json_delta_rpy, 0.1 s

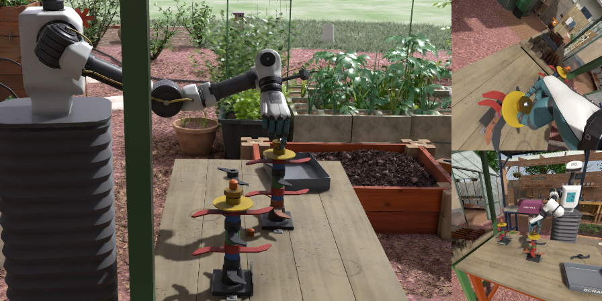R 609 -362 240, 0 -1 -100, 2 -100 1, 21, tips 16 21 124, 15 72 125, 6 43 72, -10 40 64, -21 39 58. Base. Camera 190 -2082 788, 15 94 -31, 99 -15 1

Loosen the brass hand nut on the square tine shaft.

{"arm": {"rotation": {"roll": 0.0, "pitch": 0.1, "yaw": 9.7}, "grip": 0.07, "middle": {"middle_x": 0.0, "middle_y": 0.0, "middle_z": -1.8}, "ring": {"ring_x": 0.1, "ring_y": 0.3, "ring_z": -1.8}, "little": {"little_x": 0.6, "little_y": 0.1, "little_z": -1.7}}}
